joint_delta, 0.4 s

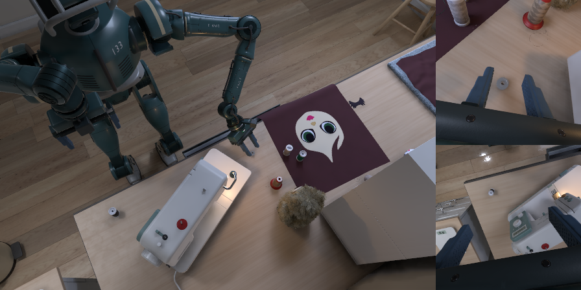R joints 151 19 -121 80 -34 98 -131, 405 -97 516, 0 0 -100, 0 100 0, 110. L joints 80 68 -120 110 14 -52 -75, 489 390 50, 66 24 -71, 35 -94 1, 42. Torso joints 372. Camera 841 -11 1208, -34 22 -91, 49 87 3

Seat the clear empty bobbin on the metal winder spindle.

L494506499517487491506500
